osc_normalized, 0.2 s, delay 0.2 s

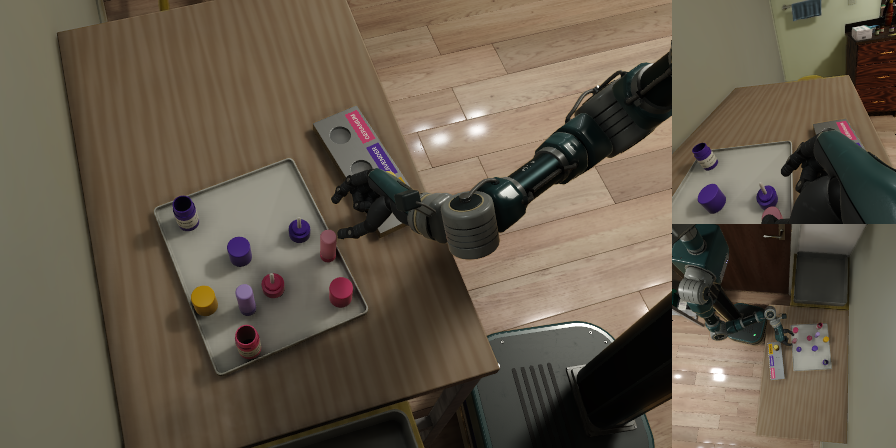R 504 -205 943, 73 0 -68, 0 -100 0, 29, tips 15 17 124, 15 77 125, 7 44 74, -10 40 65, -21 39 60. Camera 614 296 1896, -9 -45 -89, -99 16 2

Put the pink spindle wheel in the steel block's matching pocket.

[0.169, 0.117, -0.064, -0.002, 0.056, -0.001, 0.40, 0.000, 0.000, 0.000, 0.000, 0.000, 0.000, 0.000, 0.000, 0.000, 0.000, 0.000, 0.000, 0.000, 0.000, 0.000]
